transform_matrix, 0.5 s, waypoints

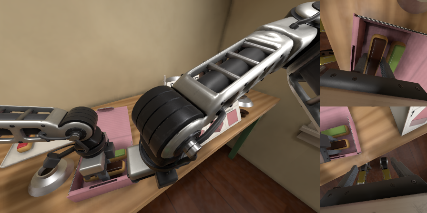R 262 -36 131, 22 3 -97, 12 -99 0, 95. L 338 124 38, 0 0 -100, 99 10 0, 38. Base. Camera 127 -17 414, 81 -16 -56, -19 -98 0
right matrix: 0.968 0.116 0.224 0.262 0.113 -0.993 0.026 -0.036 0.225 0.000 -0.974 0.131; gripper: 0.095
left matrix: -0.104 0.995 0.000 0.338 0.995 0.104 -0.001 0.124 -0.001 0.000 -1.000 0.038; gripper: 0.038
base: 0.000 0.000 0.000

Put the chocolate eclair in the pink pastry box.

left matrix: -0.104 0.995 0.002 0.338 0.995 0.104 -0.002 0.124 -0.002 0.002 -1.000 0.020; gripper: 0.034
